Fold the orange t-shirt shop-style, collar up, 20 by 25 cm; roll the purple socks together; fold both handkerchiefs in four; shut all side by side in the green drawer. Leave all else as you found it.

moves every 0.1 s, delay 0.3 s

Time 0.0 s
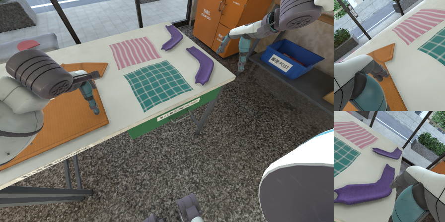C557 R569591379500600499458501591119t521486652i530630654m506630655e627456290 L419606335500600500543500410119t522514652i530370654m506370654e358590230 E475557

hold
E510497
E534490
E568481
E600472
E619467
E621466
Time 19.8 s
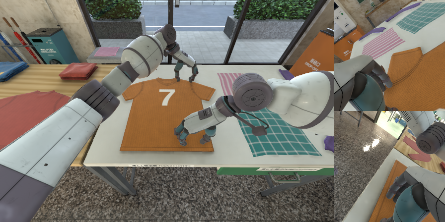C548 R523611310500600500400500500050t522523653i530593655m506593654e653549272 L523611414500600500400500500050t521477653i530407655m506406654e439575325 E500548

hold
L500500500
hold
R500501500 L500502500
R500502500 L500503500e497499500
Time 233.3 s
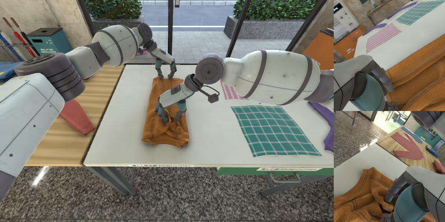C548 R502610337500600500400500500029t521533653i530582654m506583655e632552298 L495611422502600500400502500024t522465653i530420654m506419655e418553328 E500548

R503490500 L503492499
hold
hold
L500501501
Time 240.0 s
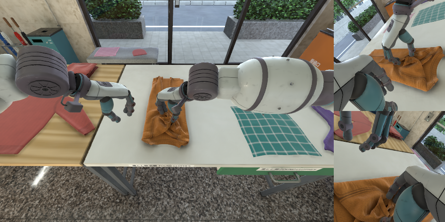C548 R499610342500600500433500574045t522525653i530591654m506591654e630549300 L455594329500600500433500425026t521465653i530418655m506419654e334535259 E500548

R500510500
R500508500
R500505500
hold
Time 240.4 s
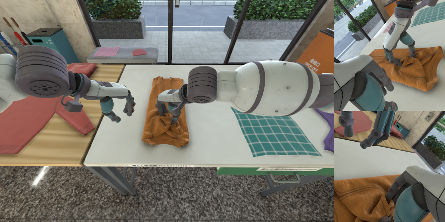C548 R499613342500600500433500574045t522525653i530591654m506591654e630551300 L455594329500600500433500425026t521465653i530418655m506419654e334535259 E500548

R500503500
Ri500500501
hold
R501502500t500501501m500499501
R501497500t500505501i500497500m500496501 L503501499
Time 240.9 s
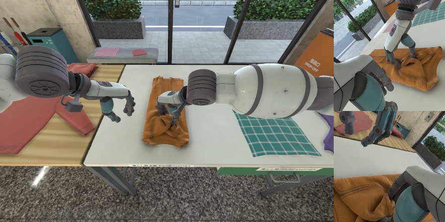C548 R498614342500600501433499574045t522525653i530590655m506590654e630552300 L455594330500600500433500425026t521465653i530418655m506419654e334535259 E500548

R501492500t500505500i500494499 L507502498
R501486500t500506500i500493500m500494500 L511503497
R501480500t500506500i500494500m500494500e502486501 L513503496
R501478498i500496500e502484501 L514504494
R502478496t500511497i500493498m500495498e503486499 L515504494e507498514
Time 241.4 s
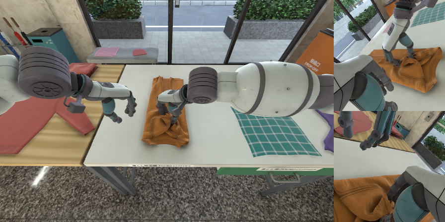C548 R499612342500600500433500574037t522529654i530586654m506587655e630551300 L457594329500600500433500425026t521465653i530418655m506419654e335535260 E500548

R505482491t502522494i500486496m500492497 L515504494
R509486486t500499500i500501500m499500500 L515504495
R512492482t499492502m500502501 L515505494
R512496481 L515505495
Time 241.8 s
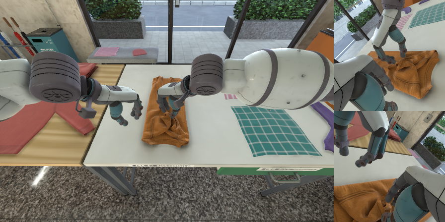C548 R500603341500600501433499574021t522539652i530579654m506580654e631546300 L463596327500600500433500425026t521465653i530418655m506419654e337535266 E500548

R511499480 L515505495
R512500481 L515506495
R512501481e513497486 L514507494
R512502480e513497486 L513509494
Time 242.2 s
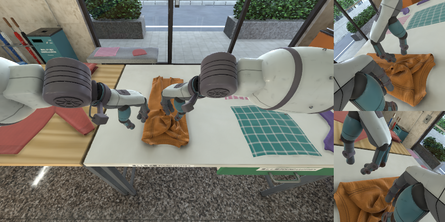C548 R504600333500600501433499574025t521535653i530581654m506581654e636544295 L469598324500600500433500425026t521465653i530418655m506419654e340536272 E500548

R511504480 L512510495
R511507482 L510512496
R509513487 L507513498e507505508
R505518492 L504515498e505504505
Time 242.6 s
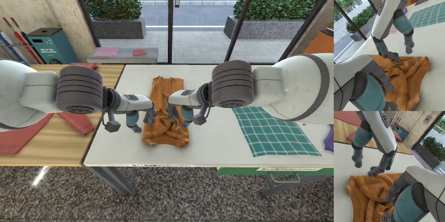C548 R510600325500600501433499574026t521535653i530581654m506581654e641543289 L475601322500600500433500425026t521465653i530418655m506419654e344538278 E500548

R502520496 L502515499
R500519499 L500514500
R500516501 L499511500
R500511500 L500508500
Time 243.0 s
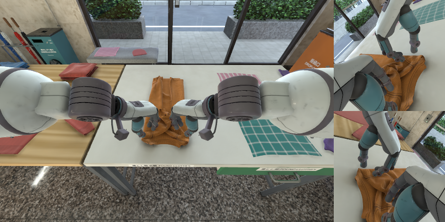C548 R513606320500600500433500574026t521535653i530581654m506581654e645546284 L478607321500600500433500425026t521465653i530418655m506419654e347541282 E500548

R500506500 L500504500
hold
hold
L500500500
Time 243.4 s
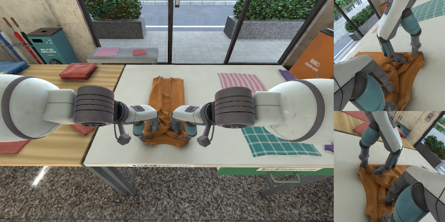C548 R513612319500600500433500574026t521535653i530581654m506581654e645550283 L478611321500600500433500425026t521465653i530418655m506419654e347544281 E500548

L500501500
R500503500 L500504500
R500507500 L500506500
R500508500 L500506500
R500506500 L500505500
hold
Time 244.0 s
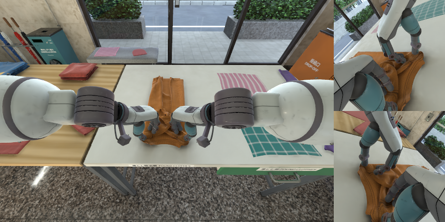C548 R513613319500600500433500574026t521535653i530581654m506581654e645551284 L478612321500600500433500425026t521465653i530418655m506419654e347544281 E500548

hold
Ri500500501m500501501
Rt501500500 Lm500500501
Rt501502500m500499500 Lt500498500i500503500m500501501
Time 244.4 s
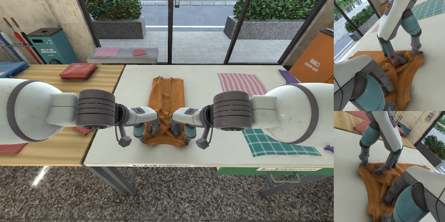C548 R513615320500600500433500574026t521535653i530581654m506581654e645552284 L478614321501600500433501425026t521465653i530419655m506419654e347545282 E500548

Rt500505500i500497500m500495500 L500503500t500494500i500506500m500504501
Ri500494500 Li500506500m500505500
Rt500505500i500494500m500495500 L500504500t500495500i500507500m500505500
Rt500504500i500494500m500495500 Lt500495500i500507500m500505500
Rt500504500i500493500m500495500 Lt500495500i500507500m500505500
R501504500t500505500i500493499m500495500 Lt500495500i500508499m500505500
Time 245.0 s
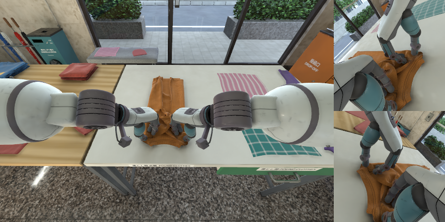C548 R512615320500600501433499574020t521538653i530579655m506577655e645552284 L478614321501600501433501425018t521461653i530423655m506422655e347545282 E500548

Rt500505500i500492499m500495500 Lt500494500i500508499m500505500
Rt500505500i500497499m500495500 Lt500494500i500508499m500505500
Rt500506500m500494500 Lt500494499i500506499m500505500
Rt501506500m500494500 Lt500493499i500505499m500505500
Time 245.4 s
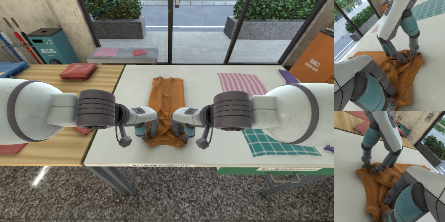C548 R512615320499600501433499574010t521542653i530573656m506572655e645552284 L478614321501600501433501425007t521457654i530430655m506428655e347546282 E500548

Rt501506500m500494500 Lt500493499m500505500
Rt501507499m500494499 Lm500505500
Rt502514495i500491497m500494497 Li500501500m500501500
Rt503527490i499482494m501490495 Lt501485495i499510497m500504498
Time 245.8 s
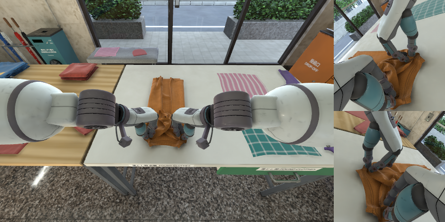C548 R513615320500600501433499574001t521547654i530570655m506566655e645552284 L478614321500600500433501425000t522452654i530437655m506433655e347546282 E500548

Rt504535484i499476490m501487493 Lt503473489i498518492m501508495
Lt504465484i498524489m501511494
hold
Ri493483492
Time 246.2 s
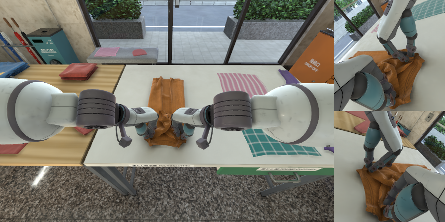C548 R513615320500600501433499574000t522550654i530569655m506564655e645552284 L478614321500600500433501425000t521449654i530437655m506436654e347545282 E500548

hold
hold
Ri495482492
hold
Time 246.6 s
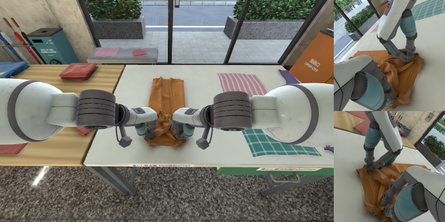C548 R513615320500600501433499574000t521552653i535565654m504562654e645552283 L478614321500600500433500425000t520448653i530438655m506436654e347546282 E500548

Ri498481491
Ri501479490
hold
R500503500i494482491
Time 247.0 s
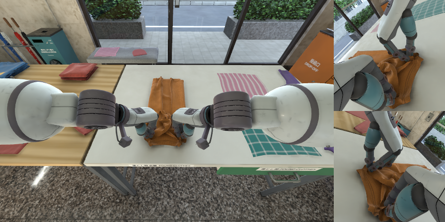C548 R513615320500600501433499574000t519552653i528567655m504562654e645552284 L478614321500600500433501425000t520448653i530438655m506436654e347546282 E500548

Ri493484492
hold
Ri496482492
hold
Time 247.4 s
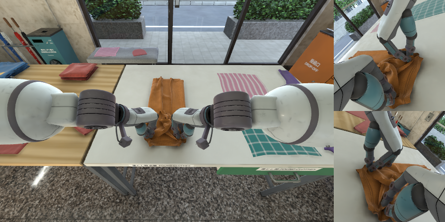C548 R513615320500600501433499574000t520553652i534565654m504562654e645552283 L478614321500600500433500425000t520448653i530438655m506436654e347546282 E500548

Ri494483492
hold
hold
Ri498481491
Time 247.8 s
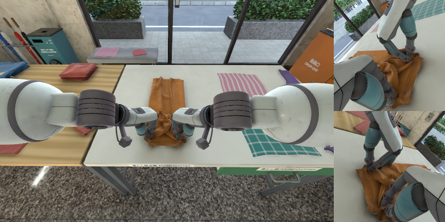C548 R513615320500600501433499574000t520553653i536564654m504562654e645552284 L478614321500600500433500425000t520448653i530438655m506436654e347546282 E500548

hold
hold
R500499501 L500499502
R501495503e500493501 L500494503
R501489504 L500489503
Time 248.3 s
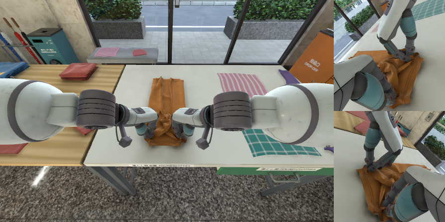C548 R513615320500600501433499574000t519553652i532565654m504563655e645552284 L478614321500600500433500425000t520448653i530438655m506436654e347546282 E500548

R501484504 L499485503
R500482504 L500483504e499487501
R500483504 L500483504
R500483504 L500483504
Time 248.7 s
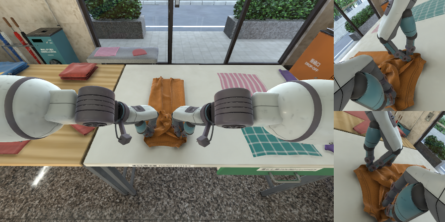C548 R513612320500600500433500574000t519553652i532565654m504563655e645550283 L478611322500600500433500425000t520448653i530438655m506436654e347544282 E500548

R501483505 L500484504
R501487504 L500487504
R500491502 L500490503
R500495501
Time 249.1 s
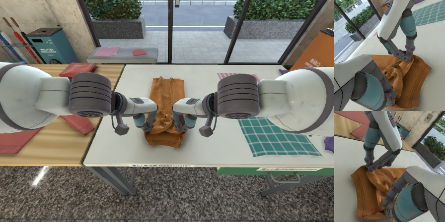C548 R513604322500600500433500574000t519553652i532565654m504563655e645546284 L478604323500600500433500425000t520448653i530438655m506436654e347539282 E500548

hold
hold
hold
hold
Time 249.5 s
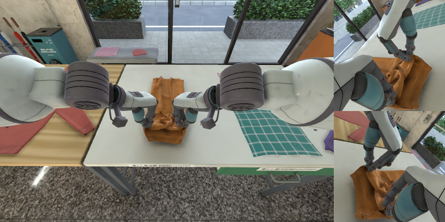C548 R513600323500600500433500574000t519553652i532565654m504563655e645544284 L478599324500600500433500425000t520448653i530438655m506436654e347537282 E500548

R500493506e498492502 L500492506
R500484513 L500483513
R500476520 L500476520
R500472523 L500472523
R500469526 L500469527e507483507
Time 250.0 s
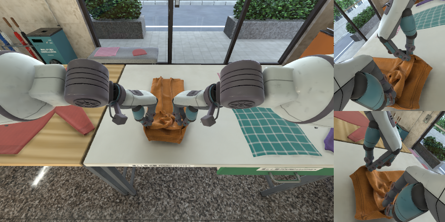C548 R513598325500600500433500574000t519553652i532565654m504563655e645543285 L478597326500600500433500425000t520448653i530438655m506436654e347537282 E500548

R500468528 L501468529e509482509
R501470532e493484508 L501470532e509484510
R501473535e492485509 L500474534
R500476536 L500477537
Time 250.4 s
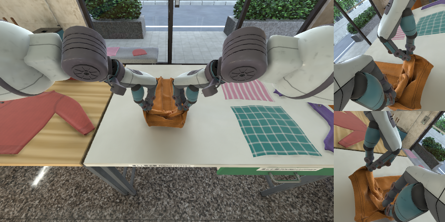C548 R513586335500600500433500574000t519553652i532565654m504563655e643537287 L478585336500600500433500425000t520448653i530438655m506437654e349531284 E500548

R500479537 L500479538
R501481540 L501481540
R501485541e489495512 L501485541e514492516
R501489542e487495513 L501490542e515493516
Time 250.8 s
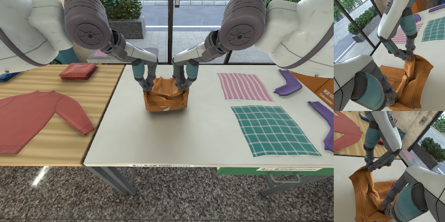C548 R513575350500600500433500574000t519553652i532565654m504563655e640531291 L478574352500600500433500426000t520448653i530438655m506437654e353525289 E500548

R501493542e485497514 L501493542e515497517
R501497543e485500514 L500498543e517500518
R501502543e485503514 L500502543
R501508542e486505513 L501508542
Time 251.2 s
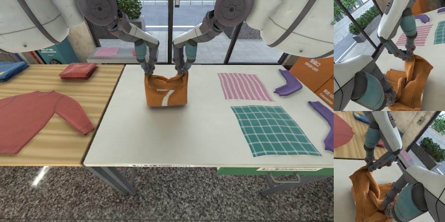C548 R514569368500600500433500574000t519553652i532565654m504563655e634529297 L478568369500600499433500426000t520448653i530438655m506437654e359523295 E500548

R501512541e485507513 L501513541
R501516541e483508514 L501516540
R501518539e484511513 L501519539
R501523536e484512512 L500525536
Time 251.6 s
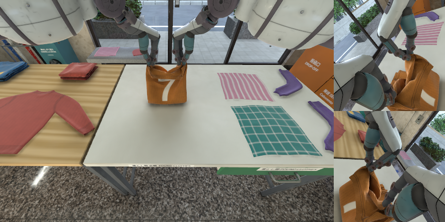C548 R514570386500600499433500574000t519553652i532565654m504563655e627529303 L479569387500600499433500426000t520448653i530438655m506437654e367523302 E500548

R500528534e485513511 L500528534
R500529533e484514511 L501529532
R501533530e484518510 L501533530
R501532529e484516509 L501532529
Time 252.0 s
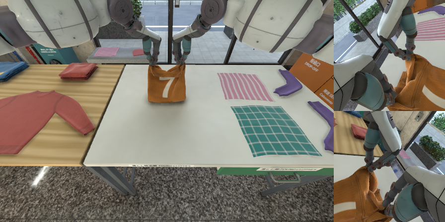C548 R515579403500600499433501574000t519553652i532565654m504563655e619534309 L479578404500600499433500425000t520448653i530438655m506437654e375528309 E500548

R501535526e485517508 L500535526
R500535521e487517507 L501535521
R500532517e489516505 L501532516
R501525513e492513503 L501525512
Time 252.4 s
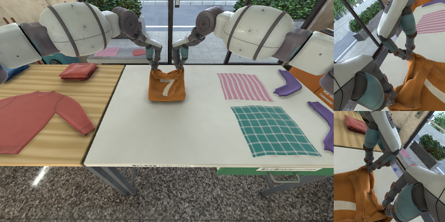C548 R515593416500600499433500574000t519553652i532565654m504563655e612541314 L479592417500600499433500426000t520448653i530438655m506437654e383535315 E500548

R501518509e494509502 L501518509
R500510504 L500510504
L499504501
hold
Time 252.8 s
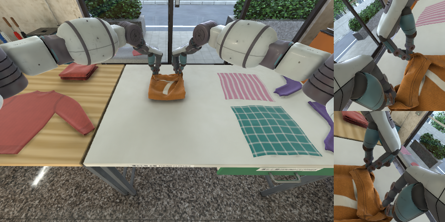C548 R515605422500600500433500574000t519553652i532565654m504563655e606547317 L479604424501600499433500425000t520448653i530438655m506437654e389542318 E500548

hold
hold
R500501500
hold
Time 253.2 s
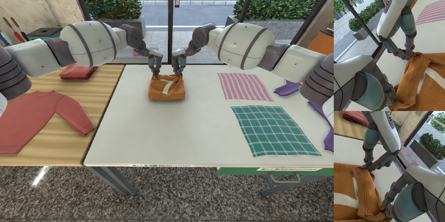C548 R515607423500600500433500574000t519553652i532565654m504563655e606548317 L479606424500600500433500425000t520448653i530438655m506437654e390543319 E500548

hold
R502504503 L499505502
R503509506 L497509505
R502511506 L498512505
R501510504 L499510504
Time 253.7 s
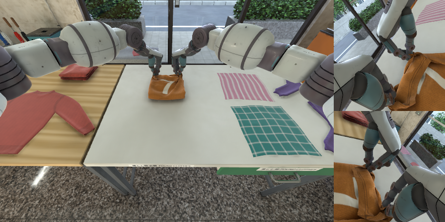C548 R515607423500600500433500574000t519553652i532565654m504563655e606548317 L479606424500600500433500425000t520448653i530438655m506437654e390543318 E500548

R501505501
hold
hold
hold
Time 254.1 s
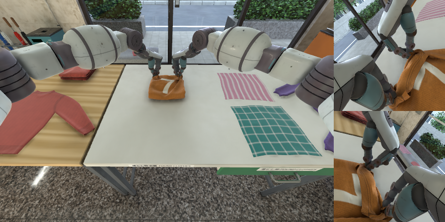C548 R516611425500600500433500574000t519553652i532565654m504563655e604550318 L478610426500600500433500425000t519447653i530438655m506440652e391546319 E500548

hold
L500501500
L500501500
R500501501
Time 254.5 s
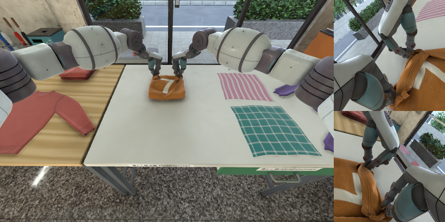C548 R516611425500600500433500574000t519553652i532565654m504563655e604551318 L478610426500600500433500425000t520447653i530438655m506440652e391546319 E500548

L500501500
hold
hold
hold
R500499500
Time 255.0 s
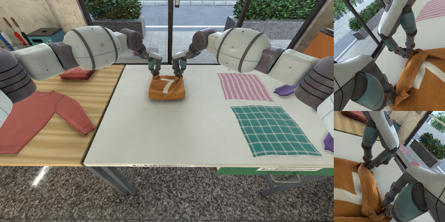C548 R516611426500600500433500574000t519553652i532565654m504563655e604551318 L478610426500600500433500425000t520447653i530438655m506440652e391546319 E500548

Rt505524489i497487493m503493495 L500500500t505475489i499517492m500503498
Rt504504497i497501498m501505498 Lt503496497i500498499m499491501
Rt502484501i498514501m501514500 Lt501515500i498483500m499480503
Rt502478502i498516501m501514500 Lt500522501i495478500m500484501
Rt502477502i499516501m501516500 Lt501522502i498483500m500485501
